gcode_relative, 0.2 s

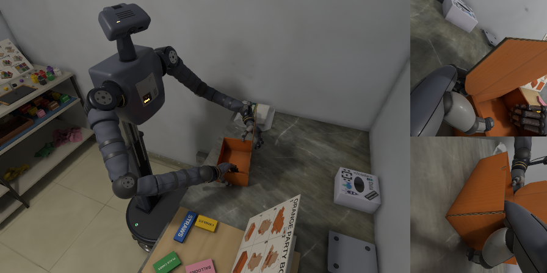R 542 -34 923, 53 21 -82, -25 97 9, 37, tips 15 20 124, 21 72 125, 4 73 125, -13 74 121, -27 76 109. L 560 187 985, -5 -97 -25, -99 1 14, 59, tips 16 -9 125, 21 -83 125, 4 -84 126, -13 -84 121, -28 -86 109. Base. Camera 794 -743 1875, -35 66 -67, 89 45 -3

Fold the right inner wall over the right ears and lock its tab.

T1 G91 G1 X0.1 Y0.3 Z0.1 A0.3 B0.1 C0.0 S37.7
T2 G91 G1 X0.0 Y0.0 Z0.0 A0.0 B0.0 C0.0 S56.4
T2 M100 (thumb) 0.5 -1.3 0.5
